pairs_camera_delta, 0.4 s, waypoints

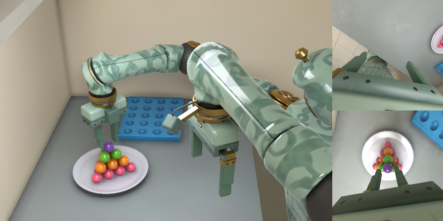R -157 79 1188, 1 84 54, 76 -36 55, 36. L 81 108 822, 2 85 53, -36 -49 79, 110. Base. Camera 813, -1 -85 -53

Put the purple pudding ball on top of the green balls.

R: position x=+29 y=-35 z=-58 rotation rx=+0.0 ry=+0.5 rz=+0.0 grip=+74 | L: position x=+0 y=+0 z=+0 rotation rx=+0.0 ry=+0.0 rz=+0.1 | base forward=+0 left=+0 turn_left=+0.0
